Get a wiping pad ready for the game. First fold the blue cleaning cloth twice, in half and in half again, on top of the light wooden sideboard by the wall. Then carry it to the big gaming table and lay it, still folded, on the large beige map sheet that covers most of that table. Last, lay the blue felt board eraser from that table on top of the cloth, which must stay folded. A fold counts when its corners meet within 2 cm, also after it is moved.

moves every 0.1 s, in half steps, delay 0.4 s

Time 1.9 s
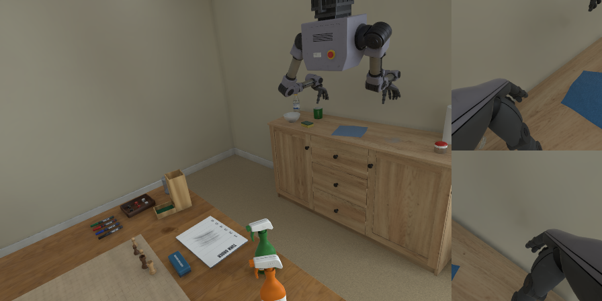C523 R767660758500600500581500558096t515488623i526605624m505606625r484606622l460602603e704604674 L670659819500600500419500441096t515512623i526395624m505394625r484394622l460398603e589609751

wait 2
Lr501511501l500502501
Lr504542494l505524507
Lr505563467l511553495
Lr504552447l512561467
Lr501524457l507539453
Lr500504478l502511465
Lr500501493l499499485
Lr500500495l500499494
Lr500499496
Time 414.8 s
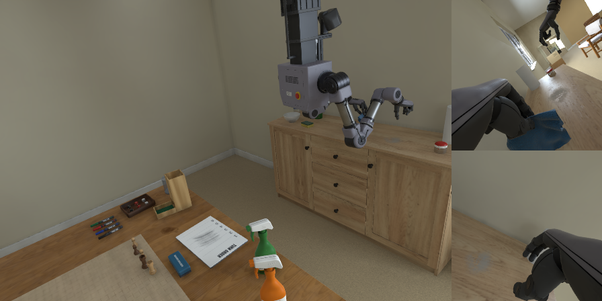C523 R744659671514598517589480540050t515515624i523579625m505579625r489540567l473538560e659670632 L729682768533590471433544560000t514464625i521449626m505451625r488457556l472460551e630661760

L444544548493500493500
L448544546
L450546546
L450546544
L450544544
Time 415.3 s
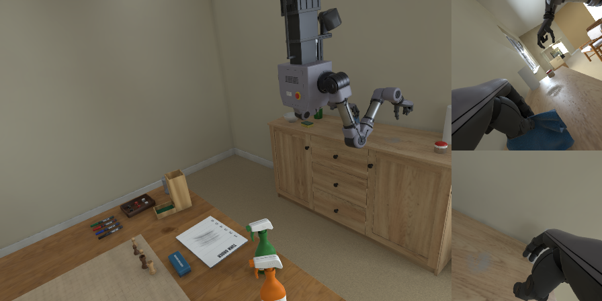C523 R744659671514597517589480540050t515515624i523579625m505579625r489540567l473538560e659670632 L718691778539586466436552557000t514464625i521449626m505451625r488457556l472460551e618663769

L452542542
L457536539
L461534535
L465530531
L470526528
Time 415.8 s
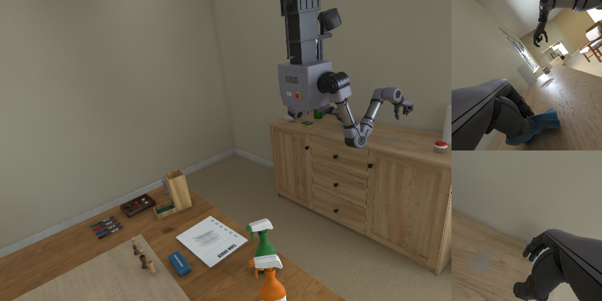C523 R744659671514597517589480540050t515515624i523579625m505579625r489540567l473538560e659670632 L704703790539585465436553556000t514464625i521449626m505451625r488457556l472460551e607662778

L481516516
hold
L500500500
hold
hold
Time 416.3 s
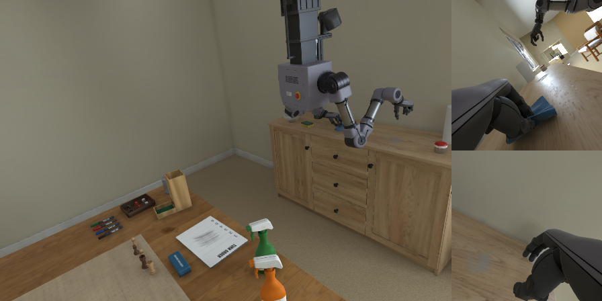C523 R744659671514598517589480540050t515515624i523579625m505579625r489540567l473538560e659670632 L695711799539585465436553556000t514464625i521449626m505451625r488457556l472460551e602660784

hold
R492508523506490502500t500498500i500502500m500502500
R486518549510482503500
R480526569512476503500t500497500i500503500m500503500
R475530578514472503500t500499500i500501500m500501500
R475530580516470505500t500496500i500504500m500504500
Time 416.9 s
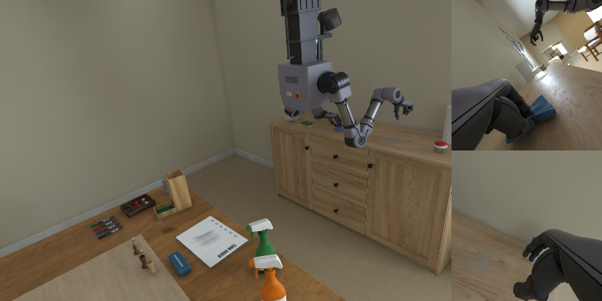C523 R744659672514597518589480541050t515515624i523579625m505579625r489540567l473538560e659670632 L695711799539585465436553556000t514464625i521449626m505451625r488457556l472460551e602660785

R475530582518468505500t500499500i500501500m500501500
R477528582516468503500t500495500i500504500m500504500
R477530582516470503500t500499500i500501500m500501500
R477532582518470505500t500495500i500504500m500504500
R477534582518470505500t500499500i500501500m500501500
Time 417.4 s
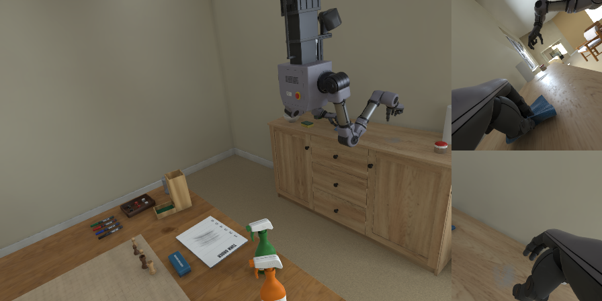C523 R737666692504595532577477559057t515511624i524583625m505583625r489540567l473538560e653671643 L695711799539585465436553556000t514464625i521449626m505451625r488457556l472460551e602660785

R477538580516470503500t500496500i500504500m500504500
R477544582516470503500
R477552584516470505500
R477556582516470505500
R477558580516470503500
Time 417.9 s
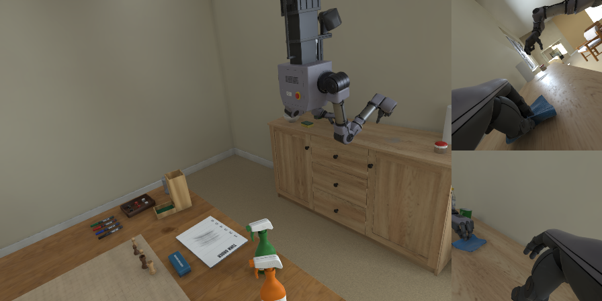C523 R731675715489589545559470575064t515507624i524586625m505586625r489540567l473538560e651671654 L695711799539585465436553556000t514464625i521449626m505451625r488457556l472460551e602660785

R477560584516470503500
R477558582516472503500
R479558583516472503500
R479558581516472503500
R482552573514474503500
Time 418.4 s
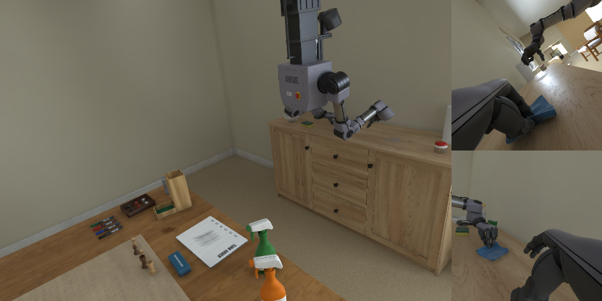C523 R723689737472581551537460584069t515505624i524589625m505589625r489540567l473538560e654668663 L695711799539585465436553556000t514464625i521449626m505451625r488457556l472460551e602660785

R485540557510478503500
R491526537506486502500
R497514518502494500500
hold
hold
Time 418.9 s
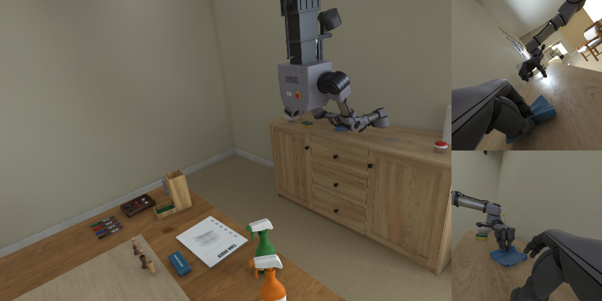C523 R717704759455572553517449584069t515505624i524589625m505589625r489540567l473538560e669659673 L695711799539585465436553556000t514464625i521449626m505451625r488457556l472460551e602660785

hold
Lt505466484i498520491m500514491
Lt503475490i499512495m500507495r500501502l500501502
Lt502494497i500496499m500493499r500503506l500501504
Lt501508499i501486500m500484500r500501507l501503506
Lt501512500i501485500m500483501r500501506l501502506
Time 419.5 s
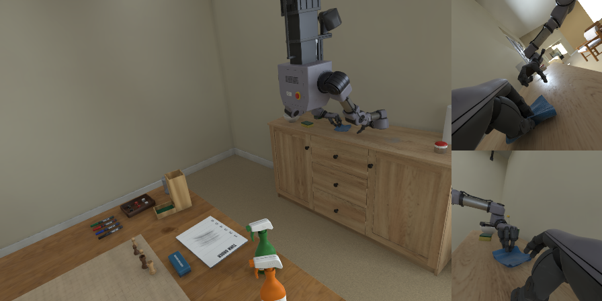C523 R716706762453571552514448584069t515505624i524589625m505589625r489540567l473538560e677652677 L695711799539585465436553556000t514464625i521449626m505451625r488457556l472460551e602660785

Lt500514501i501486499m500487501r500501505l500501505
Lt500506501i501494500m500495501
Li500499499
L500498500502500502500i500500501
L496484504507500507500t500502500i500498500m500498500
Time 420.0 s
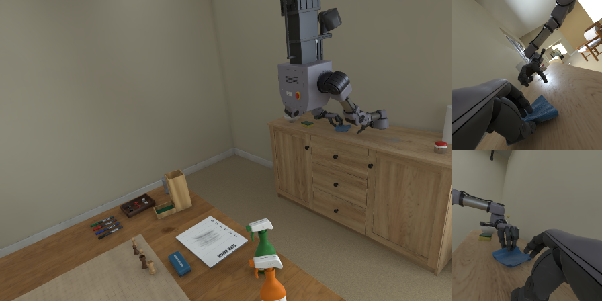C523 R716706762453571552514448584069t515505624i524589625m505589625r489540567l473538560e676652677 L695711799539585465436553556021t515471624i522435626m505434625r489459563l473463557e602660785

L491470507513500513500t500501500i500499500m500499500
R500500500 L491462509515500517500t500504500i500496500m500496500
L493460507515500517500i500497500
L496464504515500517500
L496470504515500515500
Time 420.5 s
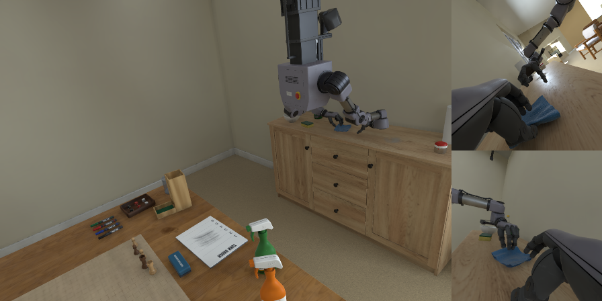C523 R716706762453571552514448584069t515505624i524589625m505589625r489540567l473538560e676652677 L694709800536588468434548558029t515475624i522431626m505431626r489460566l473463559e601660784

L500482502509500509500
L500492500
hold
hold
hold
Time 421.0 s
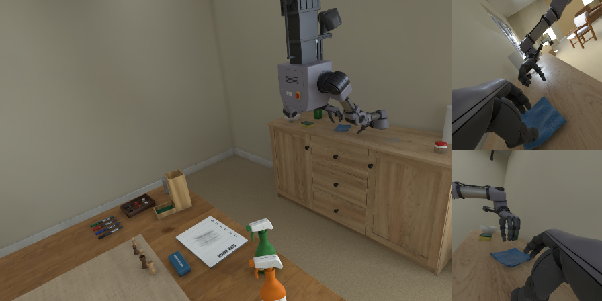C523 R716706762453571552514448584069t515505624i524589625m505589625r489540567l473538560e677652677 L692700802523595481428530563035t515478624i523428626m505428626r489460566l473463559e598660784

hold
hold
L502502498
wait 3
L502500494494488501500t500501500i500499500
L507502489488474501500
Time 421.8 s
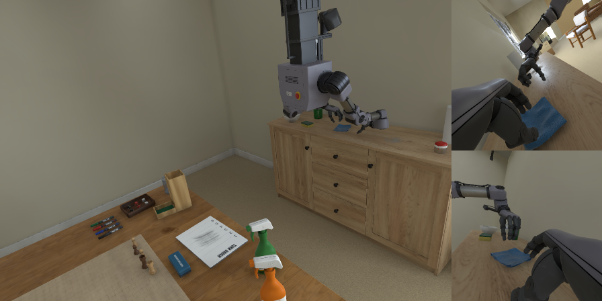C523 R716706762453571552514448584069t515505624i524589625m505589625r489540567l473538560e677652677 L692700801522596481428529563036t515478624i523428626m505428626r489460566l473463559e599660784

L507504485484470501500t500502500i500498500m500498500
L507504485484470501500t500501500i500499500m500499500
L509502485486468501500t500502500i500499500m500498500
L509504485486468501500
L509504485486468501500t500502500i500498500m500498500
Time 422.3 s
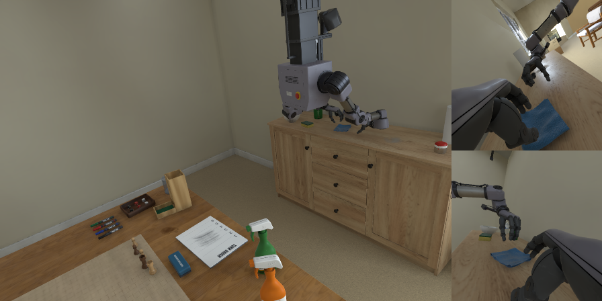C523 R716706762453571552514448584069t515505624i524589625m505589625r489540567l473538560e677652677 L693700800523595479423531555036t515479624i523427626m505428626r489460566l473463559e597661783

L509504485486468501500t500501500i500499500m500499500
L509502485486468501500t500502500i500498500m500498500
L507504485486470501500t500501500i500499500m500499500
L507504485486470501500t500502500i500498500m500498500
L507504485486468501500i500499500m500499500
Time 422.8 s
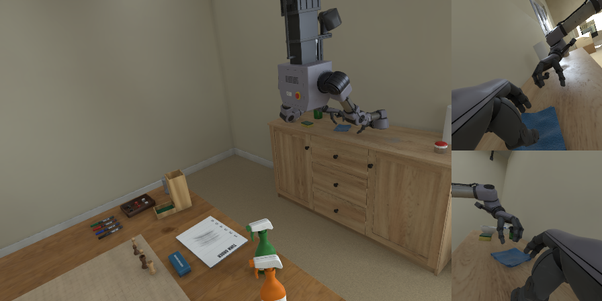C523 R716706762453571552514448584069t515505624i524589625m505589625r489540567l473538560e677652677 L696701795530591473410536523041t515481624i523425626m505425626r489460566l473463559e591665777

L509504485486468503500t500502500i500498500m500498500
L509502483484468503500i500499500m500500499
L509502483486470501500t500502500i500498500m500498500
L507504485486470501500i500499500m500499500
L507504485486468501500t500502500i500498500m500498500
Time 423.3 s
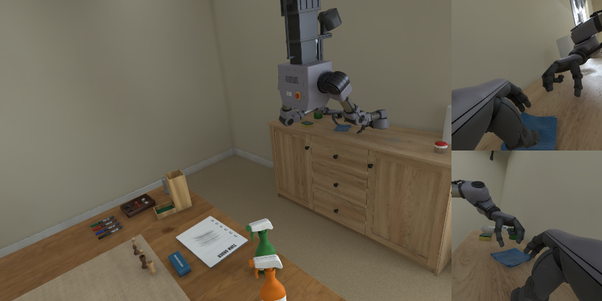C523 R716706762453571552514448584069t515505624i524589625m505589625r489540567l473538560e677652677 L698702791537588471407536491045t515483624i523423626m505423626r489460566l473463559e587669766

L509504483486468501500i500499500
L509504483486470501500t500502500i500498500m500498500
L509504485486470503500i500499500m500499500
L507506487486468503500t500502500i500498500m500498500
L507508487486468503500m500499500
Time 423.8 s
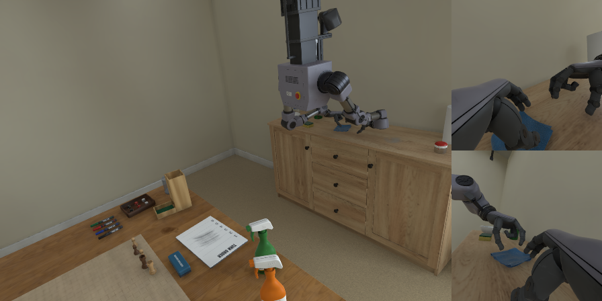C523 R716706762453571552514448584069t515505624i524589625m505589625r489540567l473538560e677652677 L701702787545584470414531459049t515485624i523421626m505421625r489460566l473463559e588673752

L507512489490474501500m500499500
L507516491492482501500
L506522495496490500500
L506528499
L502530502500500500500
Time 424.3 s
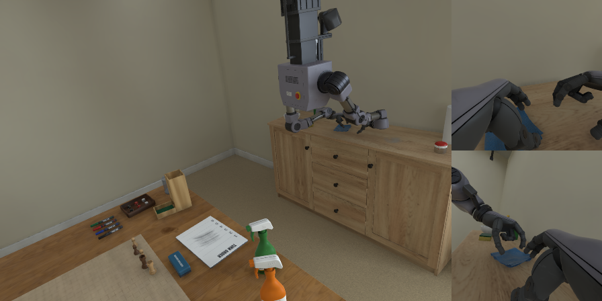C523 R716706762453571552514448584069t515505624i524589625m505589625r489540567l473538560e677652677 L703704783552581473429523433054t515487624i524419626m505419625r489460566l473463559e593673736

L502530504
L503518506
L505506508
L507500511
L507500511
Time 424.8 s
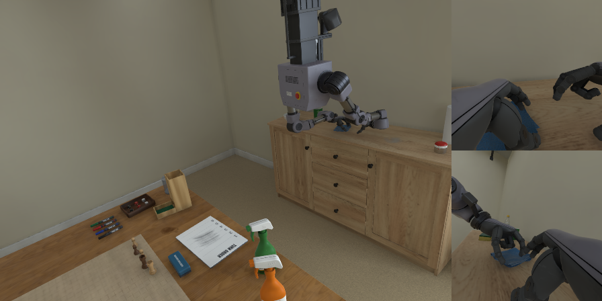C523 R716706762453571552514448584069t515505624i524589625m505589625r489540567l473538560e677652677 L704710783553580474434521428054t515488624i524419626m505419625r489460566l473463559e595673733

L507500511
L505500510
L505500510
L505500510
hold
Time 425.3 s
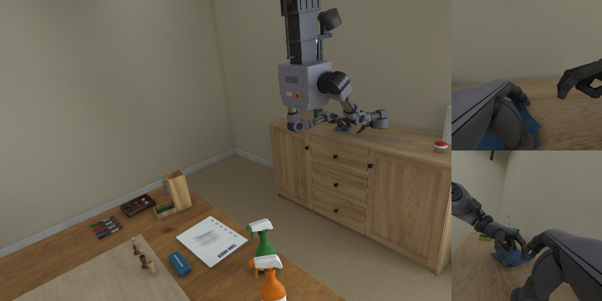C523 R716706762453571552514448584069t515505624i524589625m505589625r489540567l473538560e676652677 L706712785553580474433520428054t515488624i524419626m505419625r489460566l473463559e596673735

L502498502
hold
hold
L500500500t500502500i500499500m500498500
Lt500503500i500497500m500497500
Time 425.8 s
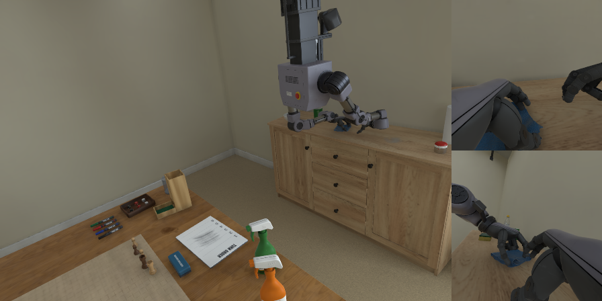C523 R716706762453571552514448584069t515505624i524589625m505589625r489540567l473538560e677652677 L707712787553581474433520428054t515488624i524419626m505419625r489460566l473463559e598673738

hold
hold
Lt500501500i500499500m500499500
Lt500503500i500497500m500497500
hold
hold
Lt500502500i500499500m500499500
Lt500503500i500497500m500497500
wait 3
L500496500
L500490500
L500482500
L498472502
